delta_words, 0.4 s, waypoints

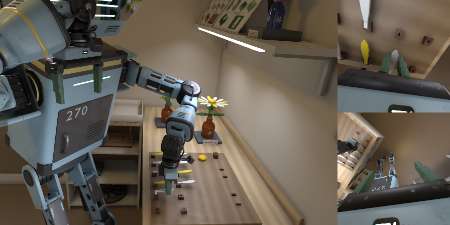R -211 214 640, 0 100 0, -52 0 -85, 110. L 48 681 876, 0 100 1, 10 1 -100, 19. Base. Camera 733, 3 36 93, 100 -7 0

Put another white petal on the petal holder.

R up 1 L right 5 up 65 away 58 ccw 9 close 10 B500500500
